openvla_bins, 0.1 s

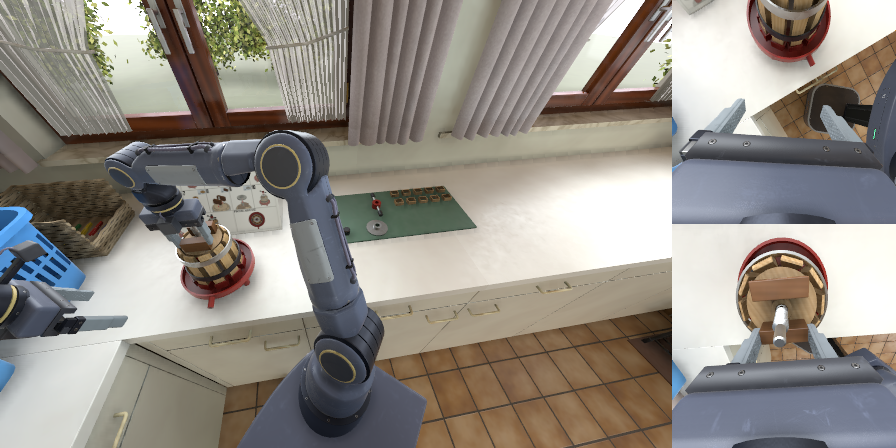R -368 43 581, 0 68 74, 99 -11 11, 65. L -478 170 454, 19 36 91, 90 32 -31, 110. Base. Head -59 46. Camera 664, 0 -69 -72

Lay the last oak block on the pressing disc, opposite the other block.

128 128 128 128 128 128 180 128 128 128 128 128 128 255 128 128 128 128 128
